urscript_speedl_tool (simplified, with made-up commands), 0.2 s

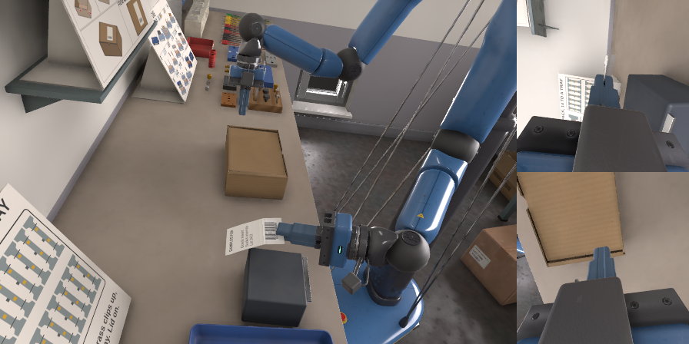R 26 481 933, 1 97 -26, -100 -1 -7, 0. L 122 489 477, -96 17 24, 15 98 -11, 0. Base. Camera 623, 9 59 80, 99 -15 0

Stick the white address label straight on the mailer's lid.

right: speedl(in_tool([0.000, 0.000, 0.000, 0.00, 0.00, 0.00]), a=5)
right: rq_move(255)
left: speedl(in_tool([0.059, -0.063, 0.258, -0.05, -0.22, -0.01]), a=5)
left: rq_move(254)
set_base([0.000, 0.000, 0.00])
